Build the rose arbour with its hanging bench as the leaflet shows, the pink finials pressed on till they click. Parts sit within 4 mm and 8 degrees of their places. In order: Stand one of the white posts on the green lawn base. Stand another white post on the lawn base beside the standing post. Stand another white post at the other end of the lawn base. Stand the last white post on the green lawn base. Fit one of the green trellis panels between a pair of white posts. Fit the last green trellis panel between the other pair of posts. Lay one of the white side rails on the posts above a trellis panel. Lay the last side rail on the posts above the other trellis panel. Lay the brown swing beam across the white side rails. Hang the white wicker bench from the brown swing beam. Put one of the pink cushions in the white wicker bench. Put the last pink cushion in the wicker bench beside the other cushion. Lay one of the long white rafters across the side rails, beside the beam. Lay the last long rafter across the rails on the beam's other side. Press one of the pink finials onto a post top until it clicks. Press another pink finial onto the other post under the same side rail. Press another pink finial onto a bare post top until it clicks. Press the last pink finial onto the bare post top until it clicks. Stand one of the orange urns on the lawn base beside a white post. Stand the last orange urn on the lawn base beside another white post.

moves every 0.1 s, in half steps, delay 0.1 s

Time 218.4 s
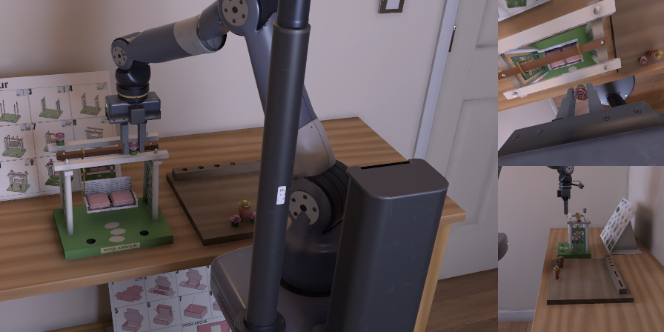C529 R448701611501600500593499536023e506601568

R400490475
R408490475
R415490478498498502500
R437492485
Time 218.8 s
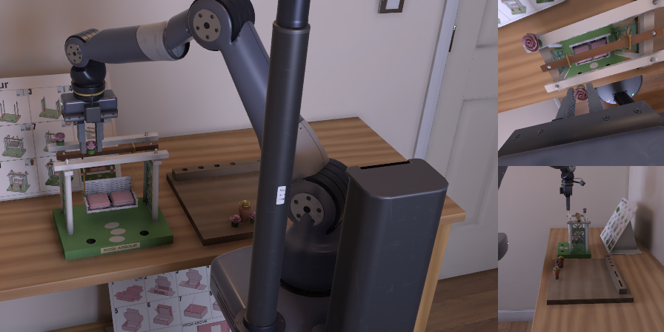C529 R426700605501600499593499536023e494610568

R461496490
R483496496
hold
hold
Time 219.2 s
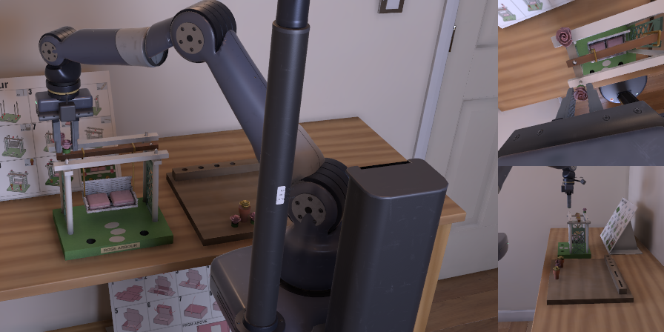C529 R418699604501600499593500536023e490613568

hold
hold
hold
hold
R504498499
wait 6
R502512500
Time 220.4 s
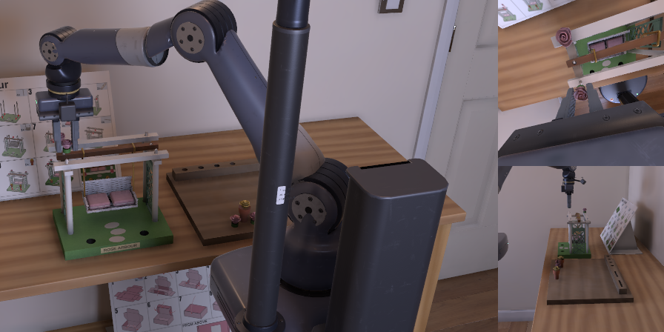C529 R418699604500600499593500537023e491612568

R502526500
R502526500
R502518502
R502510500
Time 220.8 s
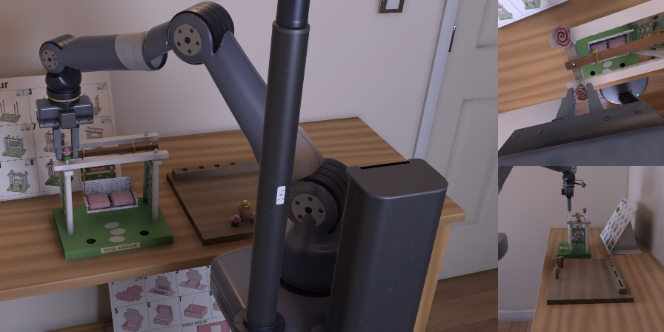C529 R418704604501600499593500537023e489614569

R502506500
R502506500
R504508499
hold
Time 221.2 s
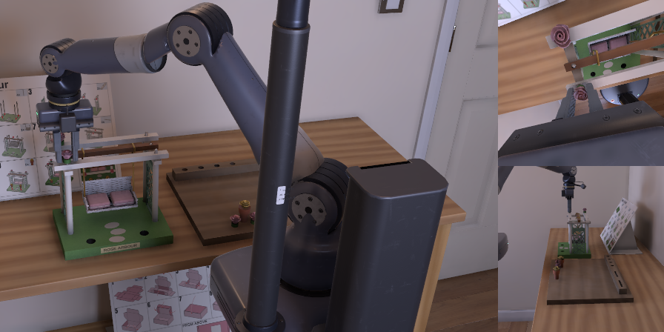C529 R418706604500600499593500537023e489614569

hold
R502502500
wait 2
R502510500
R502518500
R503526497
R503530497
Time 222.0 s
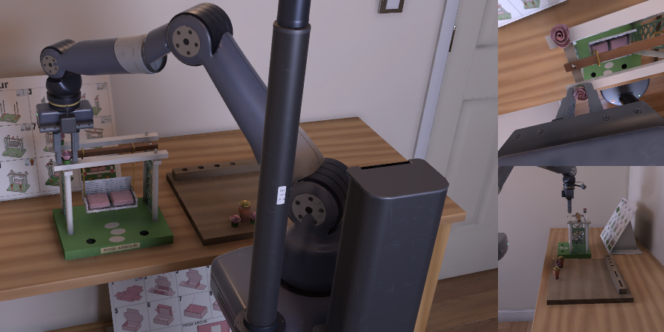C529 R418706604500600499593500537023e489615569

R504532499
hold
R506530499
R506526499
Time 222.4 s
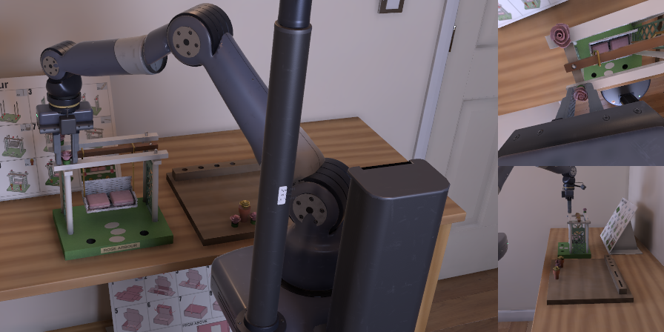C529 R418707604499600500593501537023e489615569

R506518499
R504506499
R503494497
R503484497
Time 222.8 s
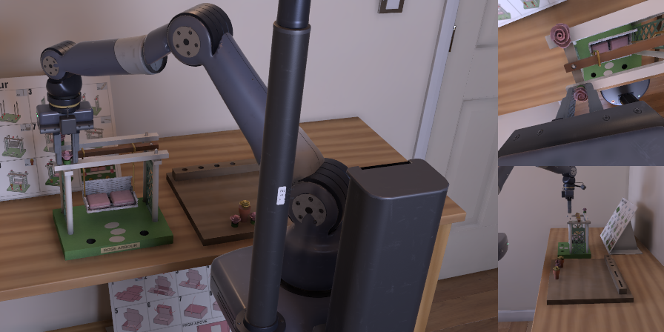C529 R418707604500600499593500537023e489615569

R504484499
R504490499
hold
hold
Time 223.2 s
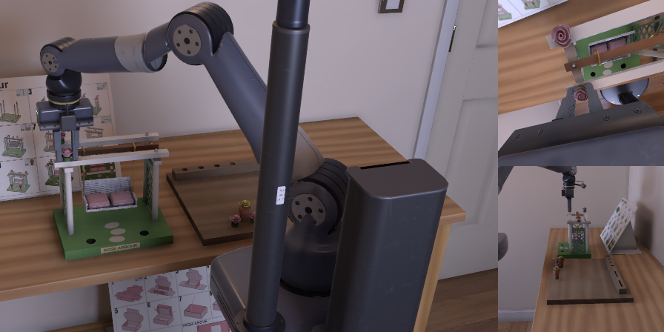C529 R418705604500600499593500537023e489614569

hold
hold
hold
hold
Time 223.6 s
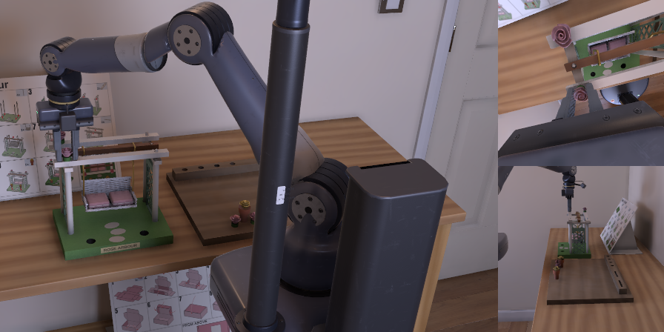C529 R418705604500600499593500537023e489614569

hold
R504504499
R504512499
hold
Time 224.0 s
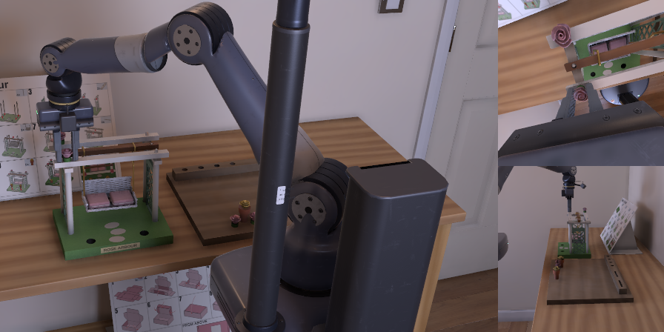C529 R418706604500600499593500537023e489614569

R502502498500500498515
hold
hold
R504498499
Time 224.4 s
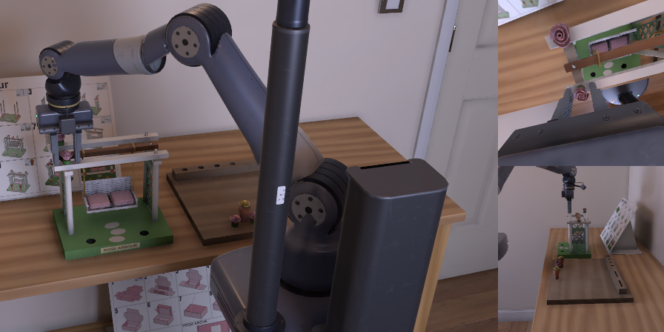C529 R418707604501600499593499537038e489615569

hold
hold
hold
R502478500
R508460500500504502500
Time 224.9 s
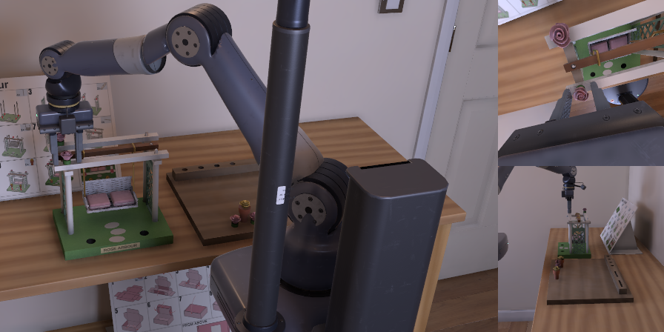C529 R418705604501600499593499537038e489614569

R532456505500512502500
R560466511500518500503
R586476518500524500500
R605488520500526500500
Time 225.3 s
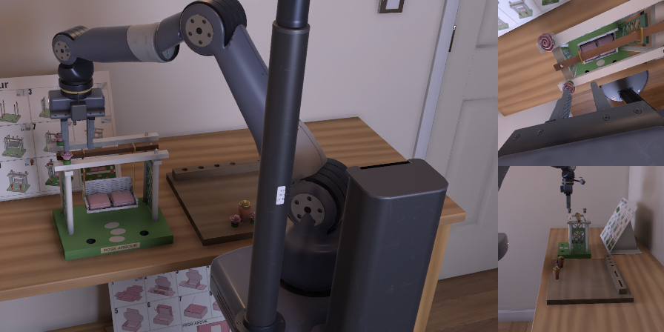C529 R427698606500600499596500527041e495609568

R611498520500526498500
R613502520500526498500
R611506520500524500500
R609508521500524500500
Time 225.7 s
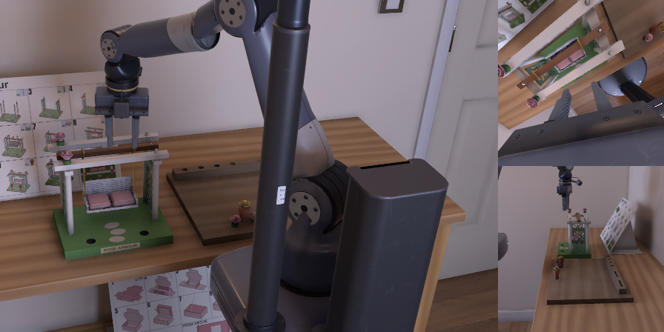C529 R453698611500600499600500505041e513597566

R610512523500524498500
R612516522502526498500
R611524520502526500500
R607530519500524500500
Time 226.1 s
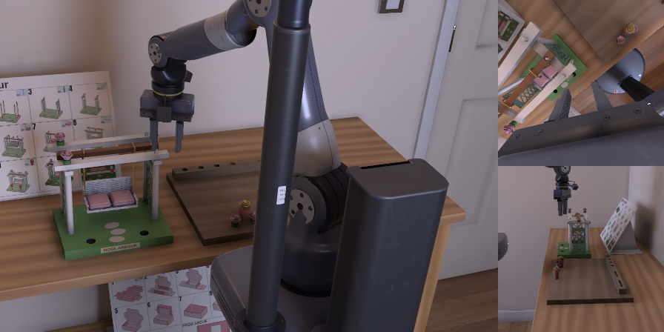C529 R477702615500600499599500486041e524593565

R605538522500522500500
R601546523500522498500
R594558518500522498500
R586568518502520498500
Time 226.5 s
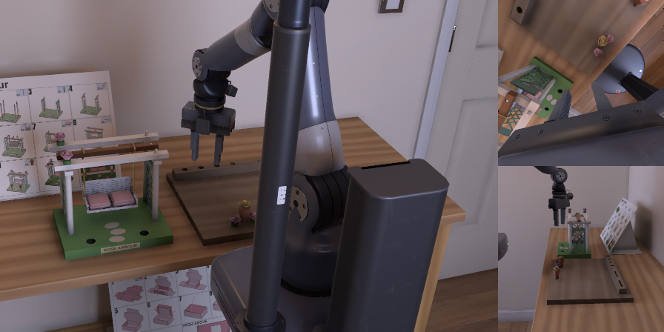C529 R499712619500600498595499470041e530593569

R571578515502516500500
R560590513500514500500
R541594509500510500500
R528592506
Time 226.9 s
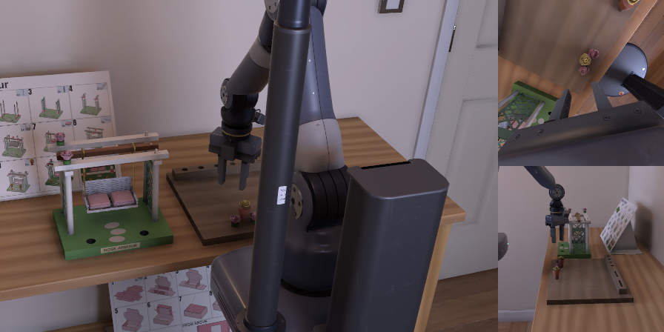C529 R511728622500600498592500461041e530596578

R513568503502502500500
R506546501
R502522498
R502506498
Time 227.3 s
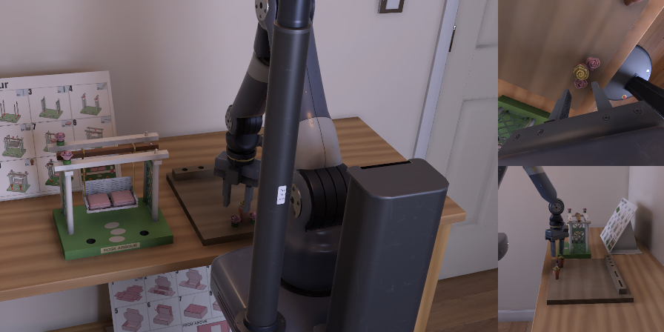C529 R513742622500600499591500459041e527605591

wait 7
R500500500
hold
hold
hold
R500512500
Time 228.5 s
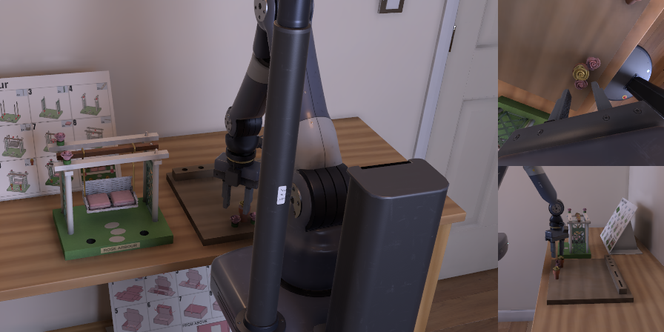C529 R513742622500600499591500459041e527605591

R500526500
R500534500
R500538500
R500534498
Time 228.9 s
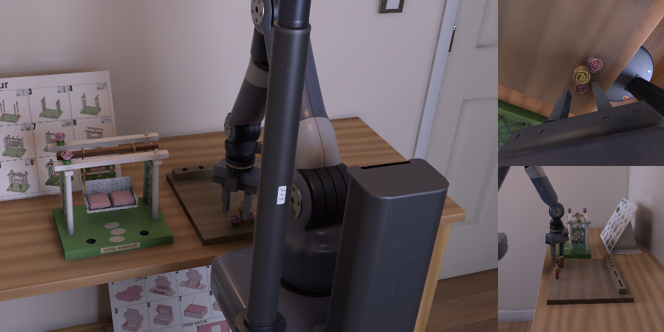C529 R513748622500600499591500459041e524610596

R500524500
R502512500
hold
hold
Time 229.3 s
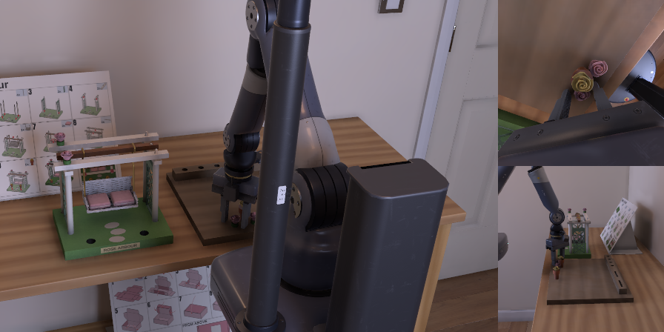C529 R513753622500600499591500459041e523612598

R502498498500500500460
hold
hold
hold
